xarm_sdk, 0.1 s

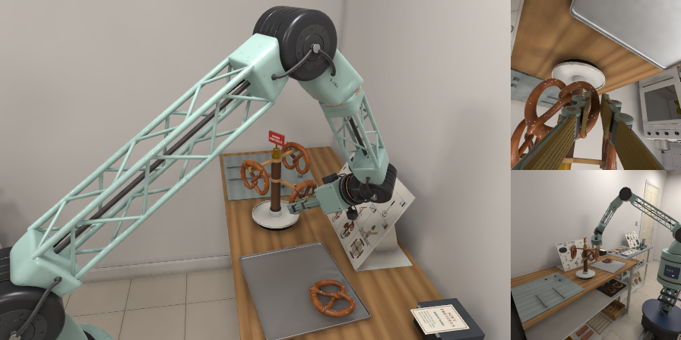R 570 -605 158, 65 47 -60, -57 82 3, 19. Base. Camera -471 -340 862, 88 -11 -47, -13 -99 -2
arm.set_servo_cartesian([570.4, -605.4, 158.3, 176.9, 53.1, -148.0])
arm.set_gripper_position(90)
base.move(0.0, 0.0, 0.0)

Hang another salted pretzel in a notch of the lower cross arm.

arm.set_servo_cartesian([585.7, -594.3, 158.3, 177.1, 53.1, -147.8])
arm.set_gripper_position(2)
base.move(0.1, 0.0, 0.0)
